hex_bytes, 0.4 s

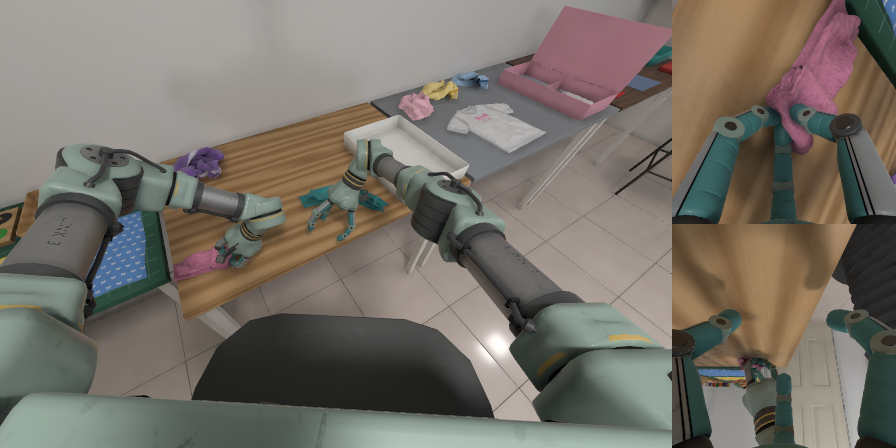R -30 588 453, -48 82 -32, 13 -29 -95, 89, tips 0 -53 147, 46 26 146, -46 26 147. L -301 626 371, -60 80 -2, -80 -60 -2, 8, tips 0 15 148, 8 -6 147, -9 -6 147. Base. Head 3 52. Camera 1424, 0 79 62, 100 0 0

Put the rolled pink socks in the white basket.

8008008008008008005DD8008008008008008008008008007FF80D8087C3809808FFF8007997BA74586F78F8C286F78F800800800800800
